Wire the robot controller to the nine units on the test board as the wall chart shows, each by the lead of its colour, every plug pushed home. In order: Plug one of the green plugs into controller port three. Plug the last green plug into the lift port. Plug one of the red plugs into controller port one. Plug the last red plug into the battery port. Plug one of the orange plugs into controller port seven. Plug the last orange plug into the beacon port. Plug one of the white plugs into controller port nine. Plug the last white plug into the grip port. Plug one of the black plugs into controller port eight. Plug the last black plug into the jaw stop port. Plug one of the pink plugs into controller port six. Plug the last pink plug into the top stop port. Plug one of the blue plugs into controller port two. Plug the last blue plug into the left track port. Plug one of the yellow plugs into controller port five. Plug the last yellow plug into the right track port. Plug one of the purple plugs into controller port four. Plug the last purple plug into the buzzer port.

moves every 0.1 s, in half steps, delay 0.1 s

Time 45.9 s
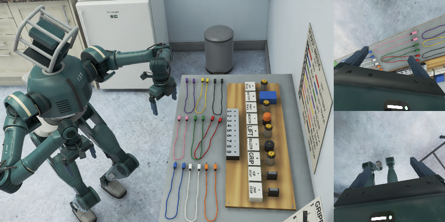C542 R379792497500600499432500426110e319769468 L469769554500600500568500574110e468746621

hold
R500494500 L500494500
R500480500e500482500 L500480500e500482500
R500462500e500462500 L500464500e500462500
R500452500e500452500 L500452500e500452500
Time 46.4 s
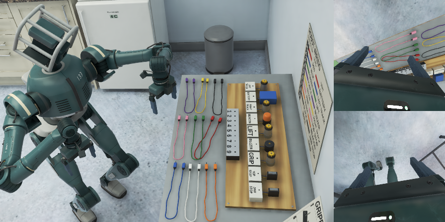C542 R380788497500600499432500426110e319765468 L469765554500600500568500574110e468742621

R500450500e502452499 L500450500e499452498
R500456500e502456499 L500454500e500456500
R500468500e498464501 L500468500e501464502
Re496480501
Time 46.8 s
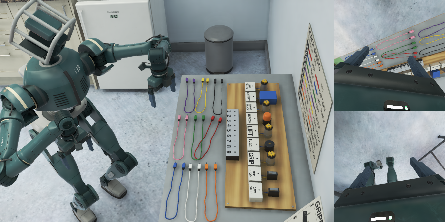C542 R379779497500600499432499426110e320758468 L469757554500600500568500574110e468735621

hold
hold
hold
hold
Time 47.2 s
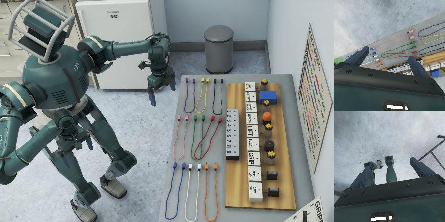C542 R379779497500600499432499426110e319755468 L469756554500600500568500574110e468733621

B501500501
B505503507
B513509517
B522516529
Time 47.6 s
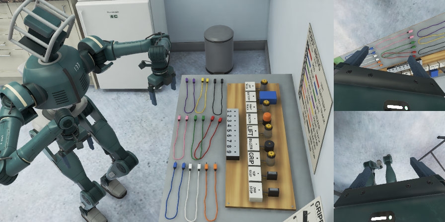C542 R382779497500600499433500426110e320755468 L470755555500600500567500574110e468733622

B531522540
B538528551
B544533559
B548537565
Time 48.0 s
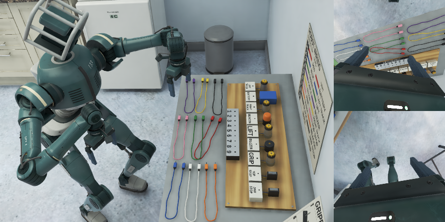C542 R410779501501600499443500418110e348755464 L491756569500600500557500582110e479733634

B552539570
B552540572
B553541573
B551540570
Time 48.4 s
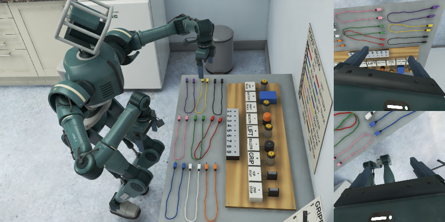C542 R455779515500600499461500408110e401755467 L520756598500600500539500592110e495733658

B550538568
B545534562
B540529554
B533524545
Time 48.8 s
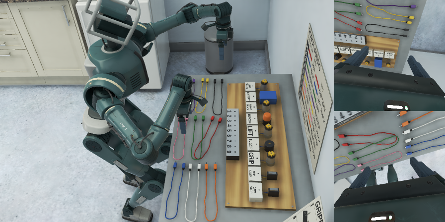C542 R493779536500600499479499402110e451755479 L542756630500600500521500598110e505733685

B526519535
B518513524
B509506512
hold
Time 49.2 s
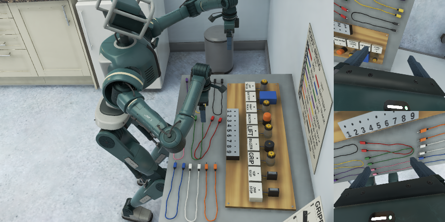C542 R510779549500600499488499401110e477755490 L550756648500600500512500599110e509733701

hold
hold
hold
hold
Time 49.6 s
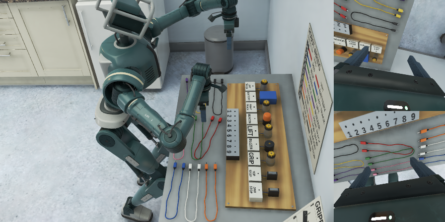C542 R510779549501600499488499401110e477755490 L549756647500600500512500599110e509733701

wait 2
L502502499
L506506500499504496500
L512512499498508494500
L516516500497510490500
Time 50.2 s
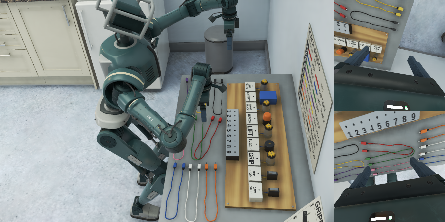C542 R510779549501600499488500401110e478755490 L550757647502600500514500599110e509733702

L522520498498514486500e498520507
L527522499497518482500e496526509
L533526500499522480500e498530507
L537528500500526475500e495532512
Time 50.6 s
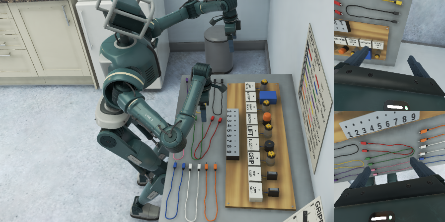C542 R510779549501600499488500401110e478755490 L556762647514599497527499596110e508738703

Re500502500 L542528501501530473500e491534513
L546528502504534468500e491538513
L549528504507536463500e486542516
L552524507510540460500e482544519
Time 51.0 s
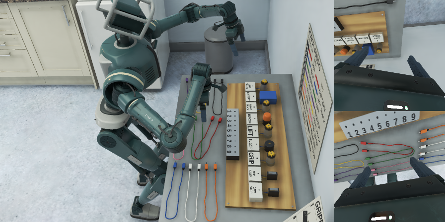C542 R510779549501600499488499401110e478756490 L564767647531595494545490589110e507744705

L553516511515542455500e477544523
L551514511522544451500e476548521
L549502512527546447500e473546522
L543492514535548445500e471544522
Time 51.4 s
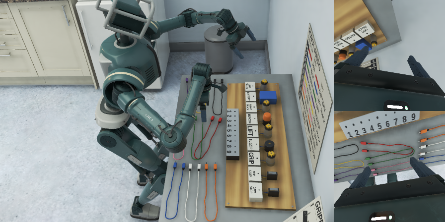C542 R510779549501600499488500401110e478755490 L575770649558581492562462569110e503753709

L537484515545548443500e465542526
L529474515552546439500e461544525
L522462513559546433500e455544526
L511450510564544429500e449542528
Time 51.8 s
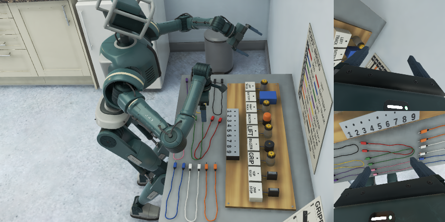C542 R510778549501600499488500401110e478755490 L582766652584553489554420527110e496762714

L502442506566542427500e446538529
L493440504558536429500e442534530
L488448501541532437500e445528527
L486456504524528448500e450520523
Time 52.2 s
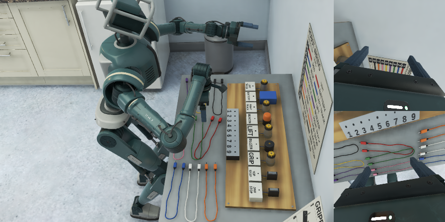C542 R510779549501600499488500401110e478755490 L582754653597513477507403477110e485770720

L487466507506528461500e454516520
L487474514496528470500
L483478523491528475500
L477480531490528476500
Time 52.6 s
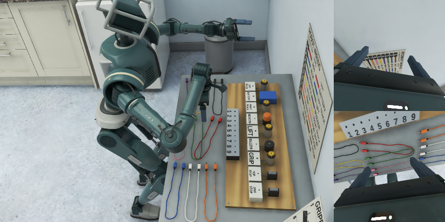C542 R510778549501600499488500401110e478755490 L579748655590489458476406474110e475773725

L468480537495528474500
L459484540507526473500
L451488540519520470500
L446494537529514468500e450502513
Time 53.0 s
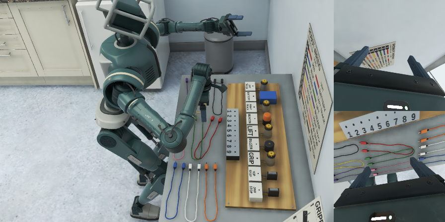C542 R510779549501600499488500401110e478755490 L571744663577474442455413480110e465774729

L445502533537510468500e451502511
L446508529543510468500e454494512
L447516526546508469500e457490511
L448522524547508473500e459492509
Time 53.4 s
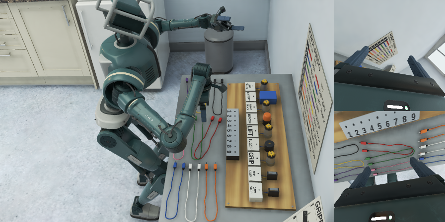C542 R510778549501600500488500401110e478755490 L560745669566476429435433463110e455773732

L450526522548510477500
L453530519546510480500
L455534518547510483500
L458534519546510486500
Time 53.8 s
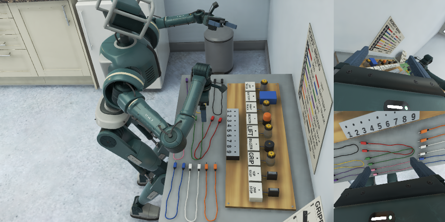C542 R510779549501600499488500401110e478755490 L550751674558491419424459450110e447771734

L460534521543512489500
L464534520539512492500e479480508
L466534521538512494500e477478508
L468532521536510495500e483478507
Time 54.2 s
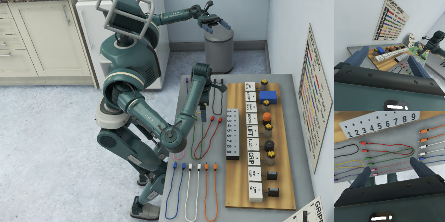C542 R510779549501600499488500401110e478755490 L541759679550515415416483448110e440766736

L473528522530510496500e487480506
L476526519527510499500e489482505
L480522518525508500500e491484504
L481518515520506499500e490488503
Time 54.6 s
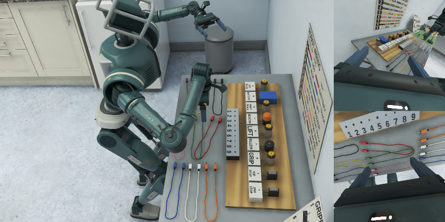C542 R510778549501600499488500401110e478755490 L536764683546530416413494451110e437763736

L485514512516506500500e492490502
L488510509513504501500e496492501
L493508506508502500500e501492502
L497504503504502501500e499494502
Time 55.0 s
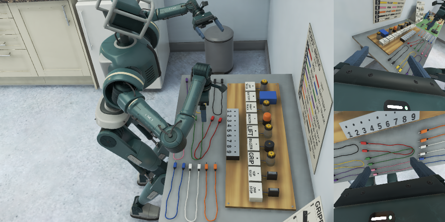C542 R510779549501600499488500401110e478755490 L533767685543539418412500453110e436761737

L499502502
hold
hold
hold
R498508509505512505460e497492495
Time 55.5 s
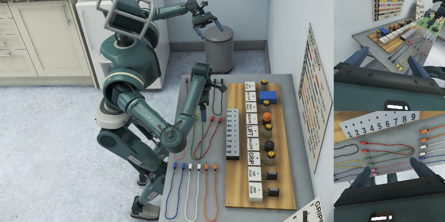C542 R510779549501600499488499401110e478755490 L533767686542540419411500454110e436760737

R499516519513526511460e494488491
R498522525519538516460e488484487
R497526528521544517460e483480482
R496528530524548519460e481490484
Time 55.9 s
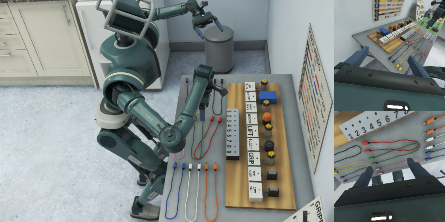C542 R510781552495600508472506404092e477753489 L533767686542540419411500454110e436760737

R497530534526550520460e480510487
R497532536526552522460
R497532534526552520462
R497532534526552520500e470538489
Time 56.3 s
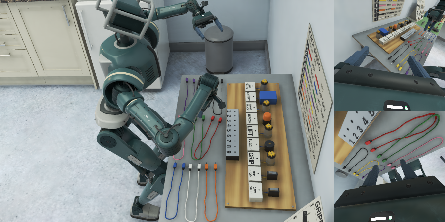C542 R509788559487595528439515422056e473754486 L533767686542540419411500454110e436760737

R498532533526552520500
R498534532526552522500
R497536530526552520500
R498538525526552520500
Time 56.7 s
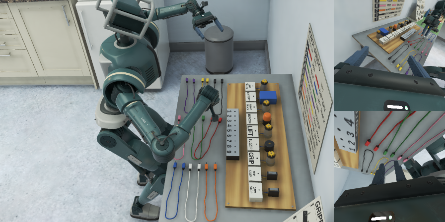C542 R508794566489586550413516454027e466761484 L533767686542540419411500454110e436760737

R499540519526550520500
R501540510525548518500
R501536504521542515500
R502536499518536514500
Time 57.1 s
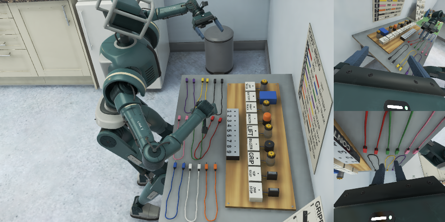C542 R508804570501572569400507494027e454767480 L533767686542540419411500454110e436760737

R502532499513526511500
R500522500508516506500
hold
hold
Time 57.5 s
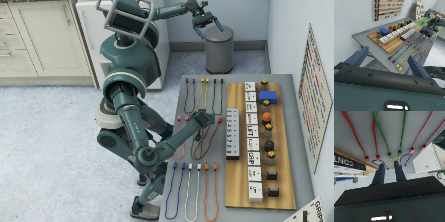C542 R508809570508567574401500510027e450768479 L533767686542540419411500454110e436760737

hold
R501518537498498501503
R502536570
R503540567498500501495
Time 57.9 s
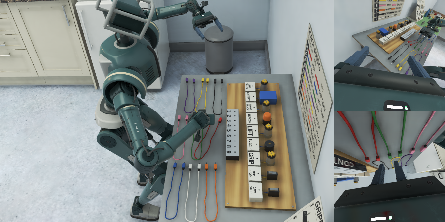C542 R508810572508567574401500510030e451769480 L533767686542540419411500454110e436760737

R502534541
R501528518
R500524508
R500514500
